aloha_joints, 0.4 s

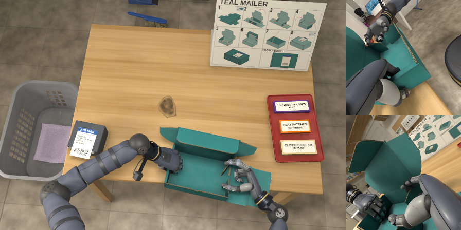R joints -19 15 9 108 107 -49 -10, 424 -158 817, 15 98 -10, 98 -13 16, 65, tips 22 9 125, 24 89 126, 7 89 125, -10 40 64, -21 40 58. L joints 52 36 -69 99 87 -65 -48, 446 52 765, 0 0 -100, 16 99 0, 5, tips 15 -37 123, 21 -57 125, 4 -58 124, -13 -58 121, -27 -58 109. Torso joints 626. Base. Camera 95 11 2124, 39 3 -92, 5 -100 -1
[0.911, 0.624, -1.201, 1.725, 1.511, -1.137, -0.838, 0.05, 0.015, -0.037, 0.123, 0.021, -0.057, 0.125, 0.004, -0.058, 0.124, -0.013, -0.058, 0.121, -0.027, -0.058, 0.109, -0.327, 0.255, 0.159, 1.884, 1.869, -0.855, -0.179, 0.68, 0.022, 0.009, 0.125, 0.024, 0.089, 0.126, 0.007, 0.089, 0.125, -0.010, 0.040, 0.064, -0.021, 0.040, 0.058, 0.626, 0.000, 0.000, 0.000]

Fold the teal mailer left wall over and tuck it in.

[0.906, 0.621, -1.203, 1.720, 1.508, -1.131, -0.841, 0.00, 0.017, -0.047, 0.120, 0.021, -0.051, 0.123, 0.004, -0.056, 0.124, -0.013, -0.058, 0.121, -0.027, -0.058, 0.109, -0.326, 0.248, 0.161, 1.870, 1.875, -0.862, -0.197, 0.72, 0.015, 0.006, 0.125, 0.024, 0.089, 0.126, 0.006, 0.089, 0.125, -0.010, 0.040, 0.064, -0.021, 0.040, 0.058, 0.626, 0.000, 0.000, 0.000]
